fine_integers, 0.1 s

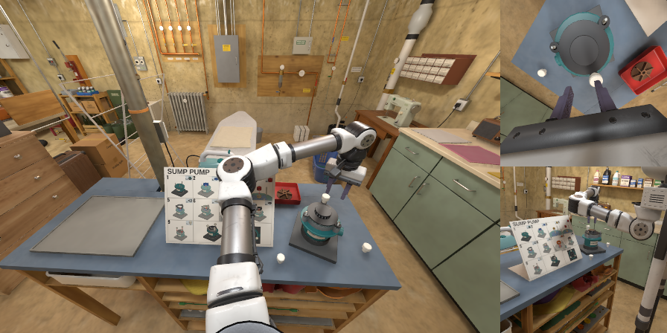R 693 -312 206, 0 -1 -100, 59 81 -1, 41. Base. Camera 258 -1 629, 82 -1 -57, -1 -100 0
69285,-31154,20621,9719,29872,-100,4051,0,0,0

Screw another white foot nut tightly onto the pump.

67478,-33340,19821,2755,31360,-138,4051,7,2,-1
